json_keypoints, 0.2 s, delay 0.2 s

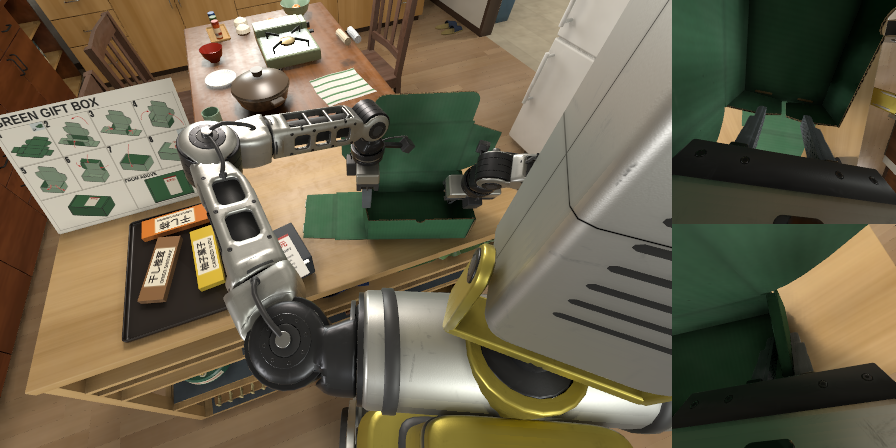R 494 -92 29, 42 4 -91, 5 -100 -2, 19. L 457 140 85, 0 0 -100, -100 -2 0, 49. Base. Camera -43 149 662, 58 8 -81, 7 -100 -5
{"right": {"points": [442.9, -96.3, 137.2, 492.6, -71.9, 29.0, 494.7, -111.3, 28.3]}, "left": {"points": [456.5, 140.4, 204.8, 422.3, 139.3, 84.6, 491.6, 140.8, 84.9]}, "base": [0.0, 0.0, 0.000]}

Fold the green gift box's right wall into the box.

{"right": {"points": [444.9, -98.2, 136.5, 495.0, -82.4, 27.8, 496.4, -109.3, 27.9]}, "left": {"points": [456.9, 141.1, 195.8, 421.9, 140.5, 75.8, 491.8, 141.9, 75.8]}, "base": [0.0, -0.1, -0.001]}
